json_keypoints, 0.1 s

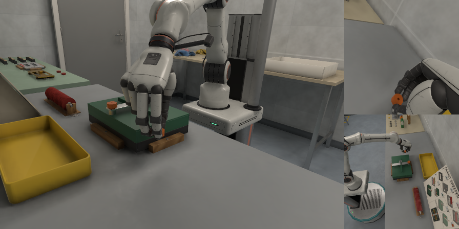R 675 281 909, -2 0 -100, 88 47 -2, 19, tips 22 46 176, 33 89 178, 8 84 177, -15 61 79, -31 59 72. Camera 1016 686 1145, -65 -67 -35, -73 68 4
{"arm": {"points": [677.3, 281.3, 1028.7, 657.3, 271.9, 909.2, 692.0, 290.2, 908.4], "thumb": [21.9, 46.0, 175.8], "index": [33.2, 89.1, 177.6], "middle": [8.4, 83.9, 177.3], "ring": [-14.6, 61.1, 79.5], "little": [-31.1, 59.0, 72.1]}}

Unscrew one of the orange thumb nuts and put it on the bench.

{"arm": {"points": [688.4, 299.1, 992.7, 676.7, 294.7, 872.7, 699.6, 303.5, 872.7], "thumb": [21.9, 55.5, 173.1], "index": [32.5, 84.7, 176.4], "middle": [8.2, 79.3, 175.5], "ring": [-14.6, 60.8, 79.5], "little": [-30.3, 58.5, 72.6]}}
